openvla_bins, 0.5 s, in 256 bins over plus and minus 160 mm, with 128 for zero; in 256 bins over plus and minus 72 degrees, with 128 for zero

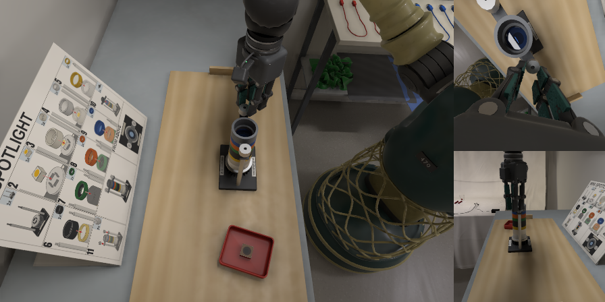R 56 -113 592, -5 52 85, -62 -68 38, 24. Camera 655, 5 -52 -85

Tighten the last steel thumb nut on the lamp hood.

124 125 130 130 110 99 89
